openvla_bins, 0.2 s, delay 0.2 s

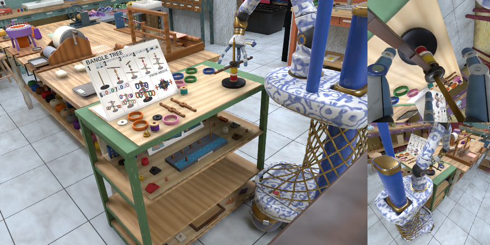R 271 -315 1633, -13 99 11, -41 4 -91, 142, tips 0 -80 147, 70 40 147, -70 41 147. Base. Camera 1560, -7 -86 -51

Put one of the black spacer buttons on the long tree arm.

126 111 118 128 129 128 223 128 134 128 122 124 128 134 124 128 128 128 128
